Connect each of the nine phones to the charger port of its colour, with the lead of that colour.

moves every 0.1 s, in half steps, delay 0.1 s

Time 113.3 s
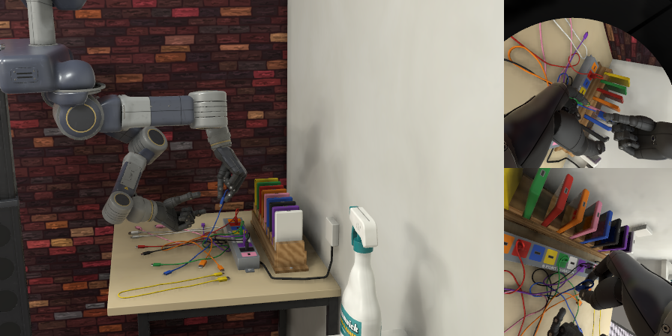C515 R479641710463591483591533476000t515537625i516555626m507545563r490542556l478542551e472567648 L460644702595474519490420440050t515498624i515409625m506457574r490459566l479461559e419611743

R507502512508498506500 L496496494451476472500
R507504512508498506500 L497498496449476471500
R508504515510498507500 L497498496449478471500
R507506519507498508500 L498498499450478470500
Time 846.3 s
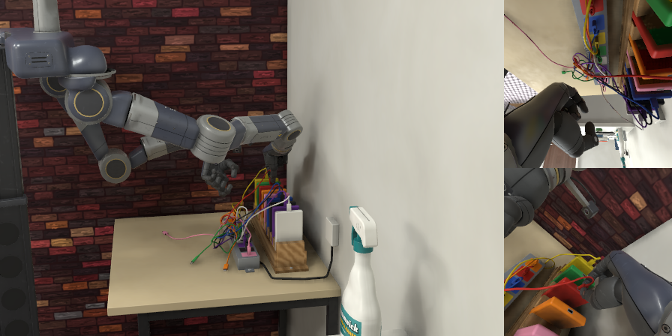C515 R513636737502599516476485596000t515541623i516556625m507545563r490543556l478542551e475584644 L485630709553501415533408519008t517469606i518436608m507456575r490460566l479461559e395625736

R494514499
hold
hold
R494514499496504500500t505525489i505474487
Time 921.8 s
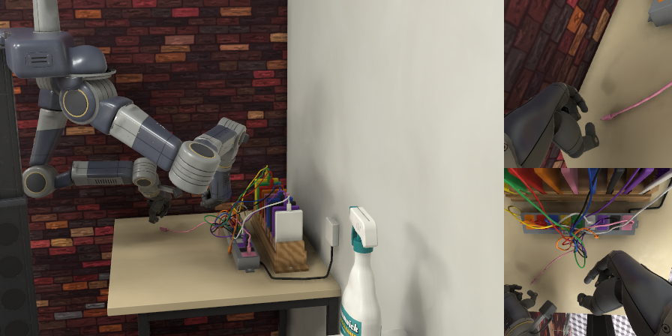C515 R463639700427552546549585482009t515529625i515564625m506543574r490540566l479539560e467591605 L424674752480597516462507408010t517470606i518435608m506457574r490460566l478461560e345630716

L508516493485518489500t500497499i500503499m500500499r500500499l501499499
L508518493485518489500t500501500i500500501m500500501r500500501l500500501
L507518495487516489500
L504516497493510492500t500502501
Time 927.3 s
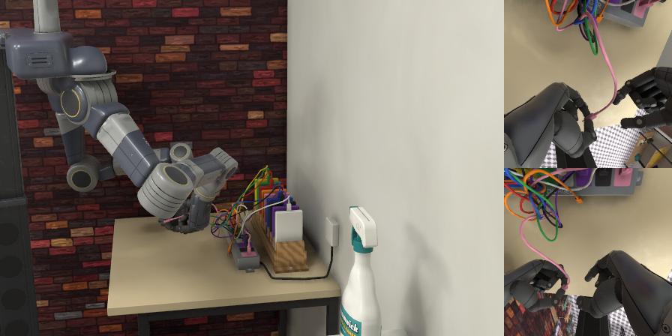C515 R447650685418535546532594485017t515524625i515569625m506543575r490540566l479539560e452600591 L437656695458519411468406494000t518464606i519447608m506455562r490457556l478459551e371632741

R485506517505494498500t500502500i500499500
R475514534508490497500t500507499i500495499m500500499r500500499l500500499
R474514541504492497500t500503500i500498500m500501500r499500500l500499500
R481510540t500505499i500496499m500500499r500500499l501500500
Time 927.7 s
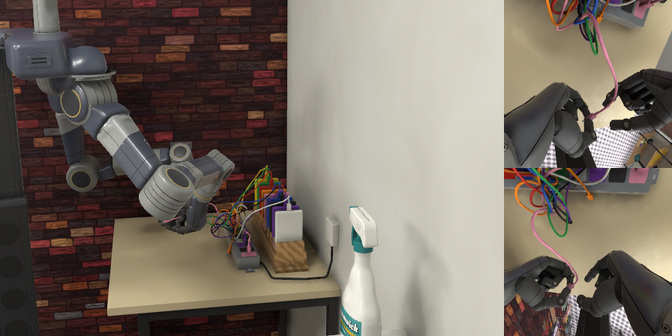C515 R444652689417535543533594489012t515528624i515566625m506543574r490540566l479539559e453602594 L437656695459520411468406494000t518464606i519447608m506455562r490457556l478459551e371632741

R489506528500500500500t500499500i499500500m500500501r500500501l500500501
R494502517
hold
R496498503t501498501 Lt501495498
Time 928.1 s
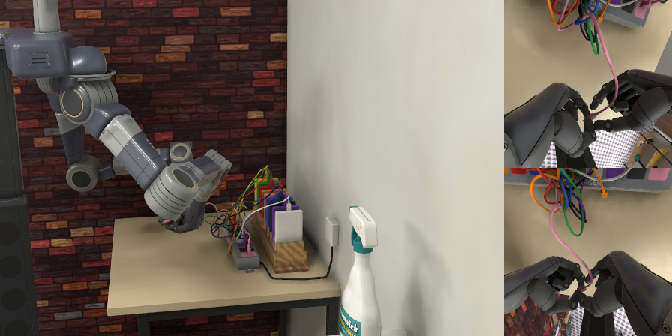C515 R442653694416535543533594489010t514529624i515566625m506543575r490540567l478539560e455604599 L437656695459520411468406494000t517464606i519447608m506455562r490457556l478459551e371632741

hold
Rt502498501
Rt502503500i501497500
R496498503497498496500t501505500i500496500
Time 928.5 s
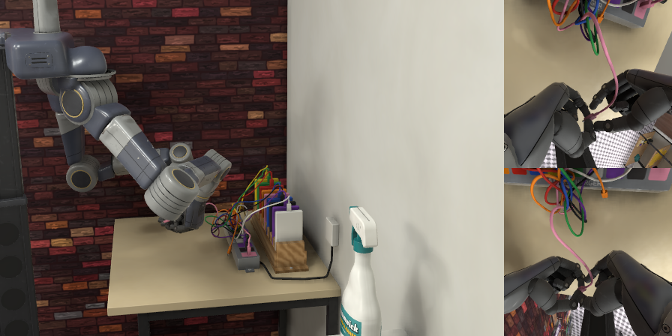C515 R442653694417535543533594489011t514528624i515566625m506543575r490540567l478539560e455604599 L437656695459520411468406494000t517464606i519447608m506455562r490457556l478459551e371632741

R496498505495498493500
R496500505494498495500t502505500i500496500
Rt502506500i500496500
Rt503506500i501496500
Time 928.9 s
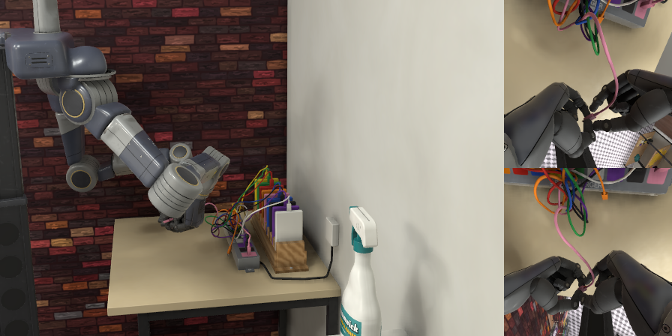C515 R442653695417538540536592487006t512531625i515561625m506543575r490540567l478539560e457603601 L437656695459520411468406494000t516464606i519447608m506455562r490457556l478459551e371632741

Rt503507499i501496500
Rt503508499i501496500
Rt503508499i500496500
Ri500495500
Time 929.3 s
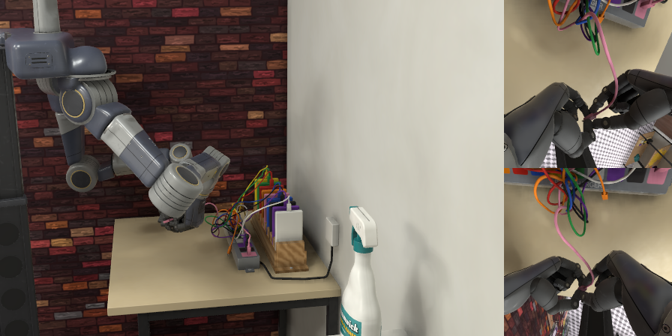C515 R442653695417538540536592487000t513535625i516557626m506543575r490540567l478539560e457603601 L437656695459519411468406494000t516464606i519446608m506455562r490457556l478459551e371632741

Rt502507500i499500500
Rt502504499i500497499m500500499r500500499
Rt503508497i501493497m500500498r500500498l501500498
Rt504511496i502488496m500500497r500500497l501500497
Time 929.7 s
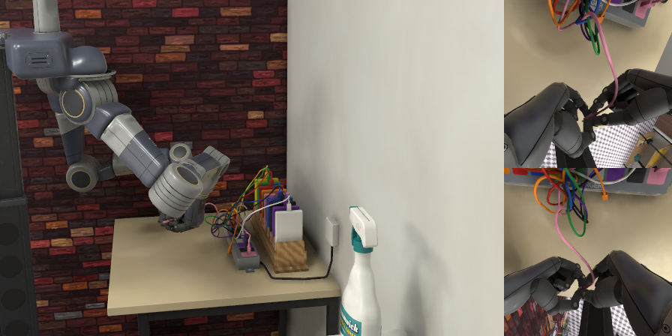C515 R442653695417538540536592487000t512538625i516556626m506543574r490540566l478539560e457603601 L437656695459519411468406494000t516464606i519446608m506455562r490457556l478459551e371632741

Rt504512496i502488496m500500497r500500497
Rm500500497r500500497l501500497
Rt504513496m500500497r500500497
Rm500500497r500500497l501500498
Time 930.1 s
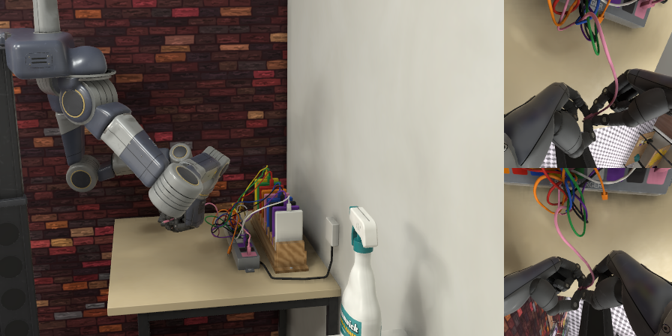C515 R442653695417538540536592487000t513538624i516555625m506543571r490540563l479539556e457603601 L437656695459520411468406494000t516464606i519447608m506455562r490457556l478459551e371632741

Rm500500497r500500497l500500498
Lt503496498i501507495
R496498500m500500497r500501497l500500498
hold
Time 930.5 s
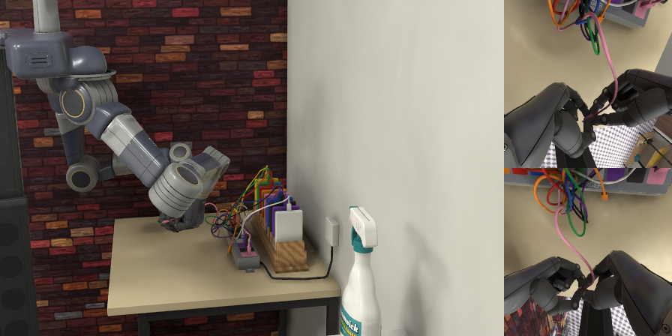C515 R442653695417538540536592487000t513539624i516555626m506544567r490540560l479539554e457603601 L437656695459520411468406494000t517464606i519447608m506455562r490457556l478459551e371632741

hold
Rt504512496m500500497r499501498l500501499
hold
hold
Rm500501499r500502499l500501499 Lt502497499i501504497
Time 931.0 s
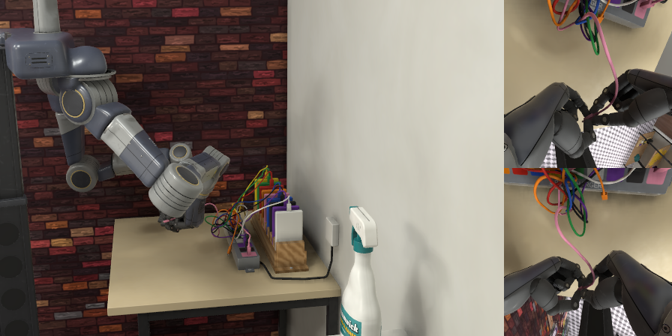C515 R442653695417538540536592487000t513539624i516555626m507544564r490541557l479540552e457603601 L437656695459520411468406494000t517464606i519447608m506455562r490457556l478459551e371632741

Lt500499500i500501500
L498498499t500501500i500499500
Lt500503500i500497500
Lt501504500i500496499
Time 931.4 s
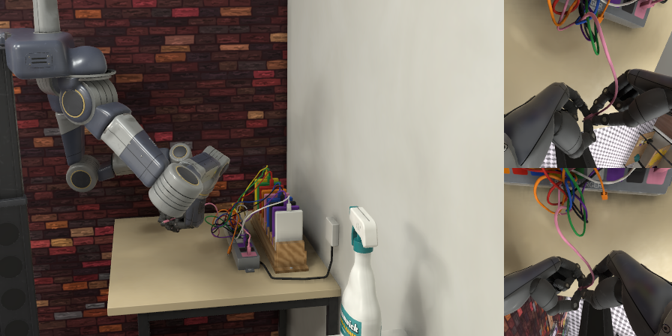C515 R442653695417538540536592487000t513539624i516555626m507545563r490543556l478541551e457603601 L437656695459520411468406494000t516465606i519446608m506455562r490457556l478459551e371632741

Lt501506501i499493500m500500501r500501501l500500501
Lt501509501i498489500m500501505r500502504l500501503
Lt501509502i498492500m500502507r500501503
Lt502508502i500496500m500502507r500501507l501502505
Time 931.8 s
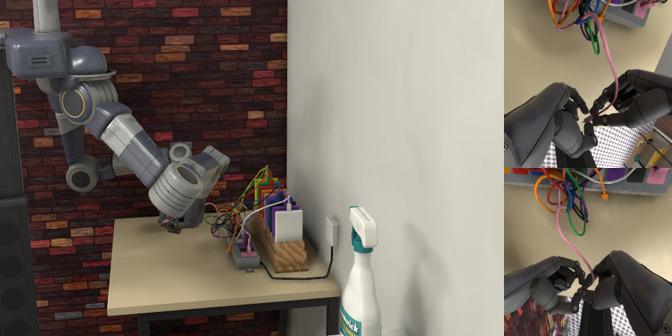C515 R442653695417538540536592487000t512539624i516555626m507545563r490543556l478541551e457603601 L437656695459519411468406494011t516471606i518437608m506456565r490459558l478459553e371632741

Lm500500506r500501505l500501504
R498500499 Lt500498500i500501500m500500505r500500504l500500503
Lt500494499r500500502l500500503
Lr500500502
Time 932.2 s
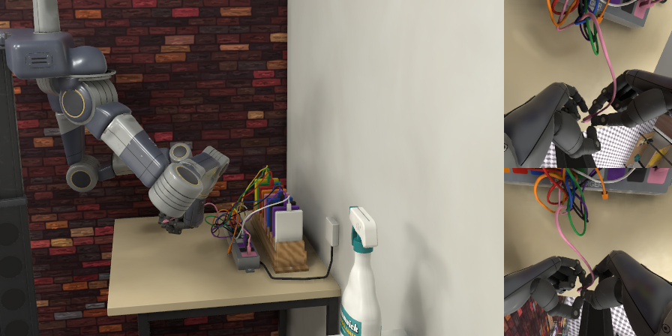C515 R442653695417538540536592487000t513539624i516555626m507545563r490543556l478541551e457603601 L437656695459520411468406494015t518475607i518435608m506457573r490459564l478460557e371632741

hold
hold
L498500504t500498500
R498498499 L498500508
R500498500 L501498516t500498499e503496512
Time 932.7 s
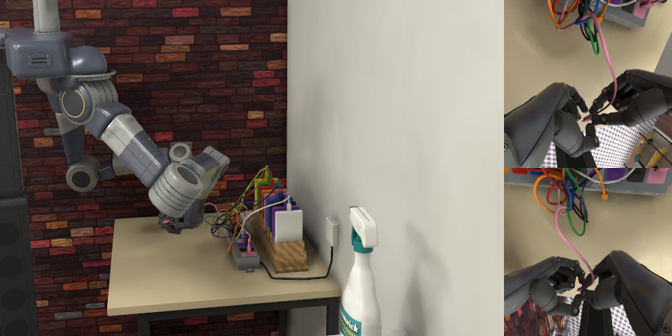C515 R442653695417539540536592487000t513539624i516555626m507545563r490543556l478541551e457603601 L437656695459520411468406494011t517471607i517435608m506457574r490459565l478461559e371632741

R503496499 L504496524t500498499
R511494496 L505496531t500499500
R515488496501498498500 L505496531t500501500
R518478500504488491500e519480502 L502496519
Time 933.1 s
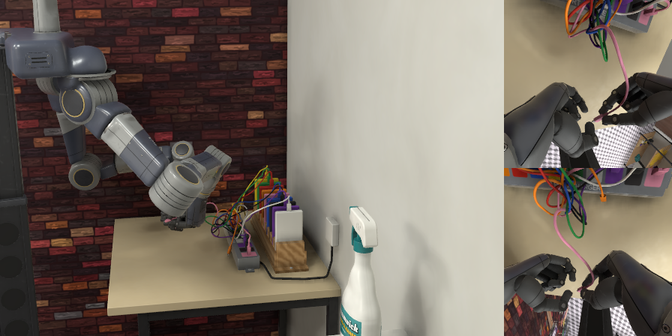C515 R444652694417539540536592487000t513539624i516555626m507545563r490543556l478541551e457602601 L438655701459520411468406494009t517469606i517435608m506457574r490459565l478461559e372631743

R520466505510476483500e527470508 L499498506t500501500
R528452511517462475500e534464516
R534442516520452467500e538460523
R539438521523450467500e538458527
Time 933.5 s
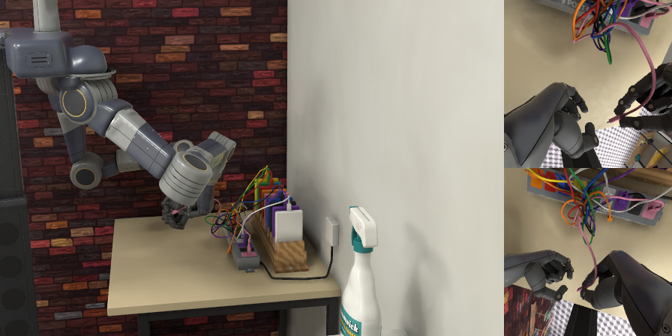C515 R450644695416548526551586505000t513539624i516555626m507545563r490543556l478541551e462597602 L438655703459520411468406494010t517471606i517435608m506457574r490459565l478461559e372630744

R545436522522450468500e535456524
R549436523522452468500e531458524
R548438525524452469500e526460524
R550444526523450471500
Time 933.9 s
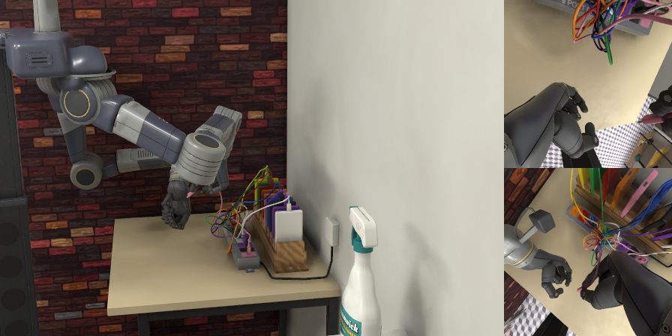C515 R461631700425566505562568539000t513539624i516555626m507545563r490543556l478541551e470587608 L438655703459520411468406494010t517471606i517435608m506457574r490459565l478461559e372631744

R556452527521450470500
R559460526521450470500
R551468522519454474500
R527482513510474483500
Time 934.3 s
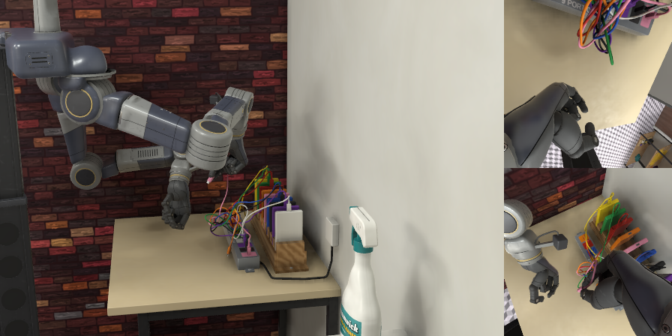C515 R474622705442581491554547571000t513539624i516555626m507545563r490543556l478541551e474580613 L438655703459520411468406494010t517471606i517435608m506457574r490459565l478461559e372631744

R507496503
hold
R496500498
hold
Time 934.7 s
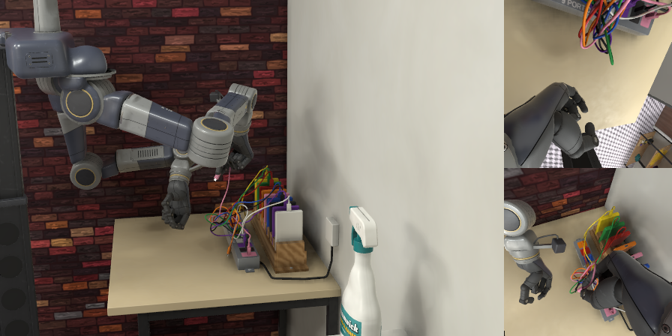C515 R476621706447584489551542575000t513539624i516555626m507545563r490543556l478541551e475579615 L438655703459520411468406494010t517471606i517435608m506457574r490459565l478461559e372631744

hold
R518494509506484492500 L507482499498492504500
R544488519513464477500e509486522 L516458499494482508500
R560490527516452468500e510482525 L534436490490468515500
R563494526517450464500 L550424475487456523500
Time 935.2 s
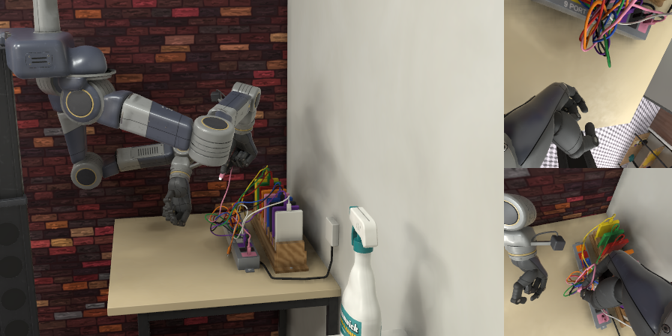C515 R481620708454588487543535583000t513539624i516555626m507545563r490543556l478541551e476578617 L440651702464517408471405494010t517471606i517435608m506457574r490459565l478461559e373630744

R566502525517450464500 L563428466484450528500
R567508523518450462500 L570438465484450528500
R569514522518452462500 L578452466486452529500
R572520521518454462500e499512520 L583464471487452532500
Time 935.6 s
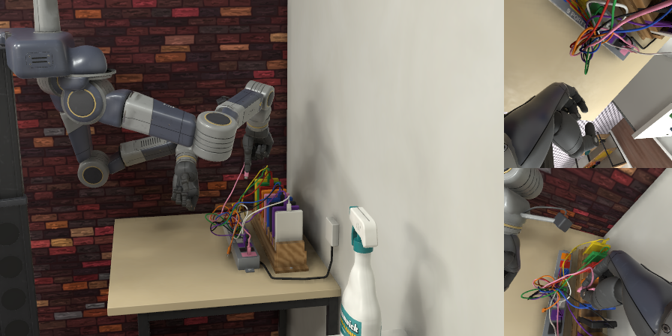C515 R497621713485598487515515598000t513539624i516555626m507545563r490543556l478541551e477578622 L455635696496503400491400497010t517471606i517435608m506457574r490459565l478461559e379629745

R567528517515464469500e499514521 L586478477486450533500
R556534513509478480500e498514523 L589488481487450532500
R534530507504490491500 L591496486489450532500
R513522502 L591502490489452532500
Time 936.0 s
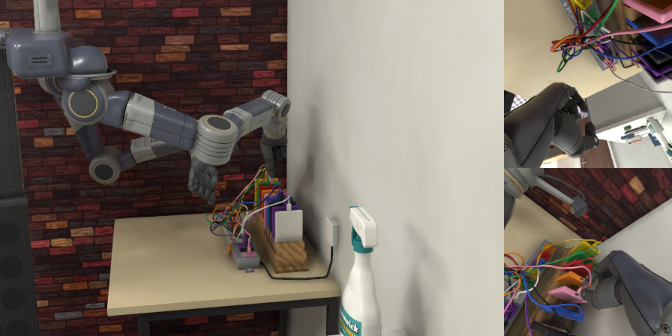C515 R513627718508600496491504600000t513539624i516555626m507545563r490543556l478541551e477581626 L476630690531497405514401508010t517471606i517435608m506457574r490459565l478461559e388626746

R500512500 L573504495491456529500
L547502498494464522500
L521500501497478512500
L505500503
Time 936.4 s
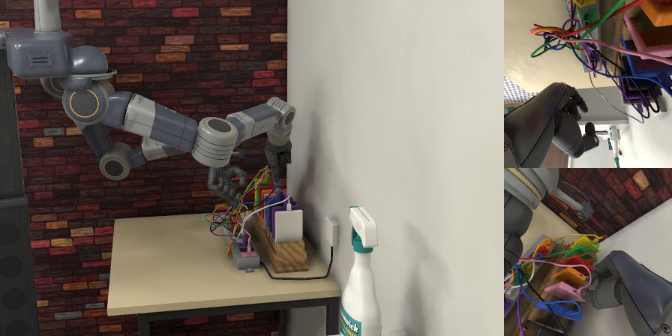C515 R515630718509600497490504599000t513539624i516555626m507545563r490543556l478541551e476582628 L493630689560501420530407522010t517471606i517435608m506457574r490459565l478461559e396623744

L499502502499498502500
L497500501
hold
R496500498
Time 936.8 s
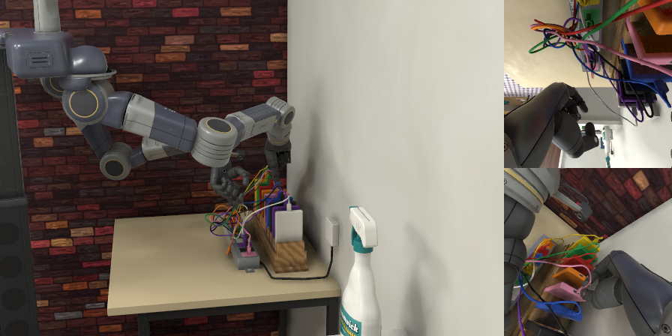C515 R515630718510600497490504599000t513539624i516555626m507545563r490543556l478541551e476582628 L494630689563501422531408524010t517471606i517435608m506457574r490459565l478461559e396623744

R498500499503500504500
R501502498508498511500
R503502499512498517500
R503504499512498517500
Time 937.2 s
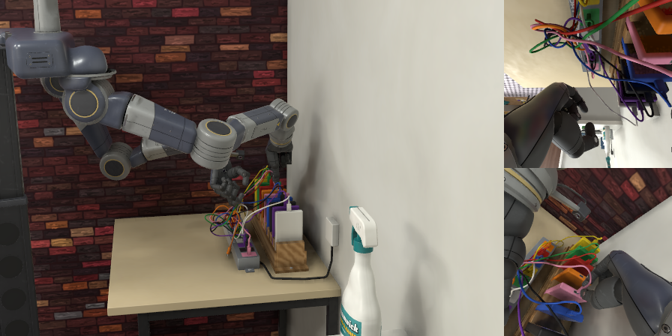C515 R515631718504600501489499599000t513539624i516555626m507545563r490543556l478541551e476583628 L494630689563501422531408524010t517471606i517435608m506457574r490459565l478461559e396623744

R504506497514500518500
R504508495517500519500
R504506497515500516500
hold
